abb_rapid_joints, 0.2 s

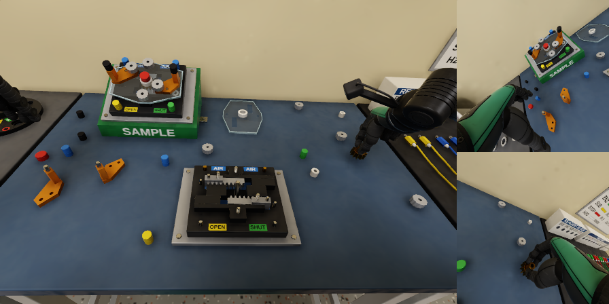R joints 125 98 -113 126 50 -78 74, 463 -447 47, 5 -2 -100, 74 -67 5, 8, tips 15 36 124, 24 59 125, 6 60 125, -10 43 56, -22 42 51. L joints 72 59 -36 124 65 -94 40, 497 205 154, 0 0 -100, -99 17 0, 96, tips 15 12 123, 21 -106 124, 4 -106 125, -13 -107 122, -28 -104 102. Torso joints 180. Base. Head -16 32. Camera 176 -25 379, 69 -23 -69, -26 -96 5
T_ROB_R: MoveAbsJ [124.9,97.6,-112.8,125.5,49.7,-78.1,74.1], vmax, fine, tool0;
T_ROB_R: g_MoveTo 7.6;
T_ROB_R: Set_thumb [15.0,36.5,123.9];
T_ROB_R: Set_index [23.8,58.5,124.9];
T_ROB_R: Set_middle [6.1,59.6,124.6];
T_ROB_R: Set_ring [-10.3,43.1,56.1];
T_ROB_R: Set_little [-22.2,42.3,50.8];
T_ROB_L: MoveAbsJ [71.5,58.7,-35.9,124.1,65.0,-94.2,40.4], vmax, fine, tool0;
T_ROB_L: g_MoveTo 96.0;
T_ROB_L: Set_thumb [15.0,12.1,123.0];
T_ROB_L: Set_index [21.1,-105.7,124.2];
T_ROB_L: Set_middle [3.9,-106.4,125.5];
T_ROB_L: Set_ring [-12.5,-106.9,121.5];
T_ROB_L: Set_little [-28.1,-104.4,102.2];
Set_torso [180.5];
Set_base [0.0,0.0,0.0];
Set_head [-15.6,31.9];

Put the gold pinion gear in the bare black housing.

T_ROB_R: MoveAbsJ [126.7,92.5,-108.7,129.8,53.5,-88.8,81.7], vmax, fine, tool0;
T_ROB_R: g_MoveTo 0.0;
T_ROB_R: Set_thumb [15.9,47.7,120.0];
T_ROB_R: Set_index [22.5,53.2,123.3];
T_ROB_R: Set_middle [5.9,53.0,121.7];
T_ROB_R: Set_ring [-10.7,42.6,55.9];
T_ROB_R: Set_little [-21.8,42.3,50.7];
T_ROB_L: MoveAbsJ [71.5,58.7,-36.0,124.0,65.0,-94.1,40.4], vmax, fine, tool0;
T_ROB_L: Set_thumb [15.0,12.0,123.1];
T_ROB_L: Set_middle [3.9,-106.3,125.5];
Set_head [-15.8,31.9];
